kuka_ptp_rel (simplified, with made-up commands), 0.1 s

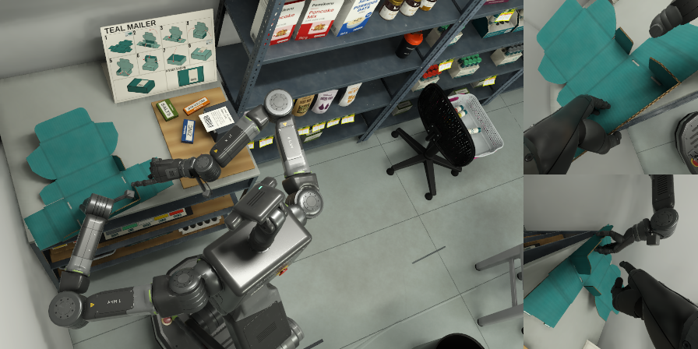R joints 105 25 -109 126 30 -55 27, 442 29 1012, 74 -10 -67, 11 99 -2, 0, tips 25 84 87, 27 144 96, 5 40 64, -10 38 58, -21 37 54. L joints 58 58 -61 114 61 -82 43, 422 253 897, -31 4 -95, -94 13 31, 61, tips 19 -34 124, 21 -106 124, 5 -115 124, -13 -107 122, -28 -104 102. Torso joints 305. Base. Camera -145 512 2620, 20 -42 -88, -62 -75 22

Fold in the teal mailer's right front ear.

L: GRIP(59.7)
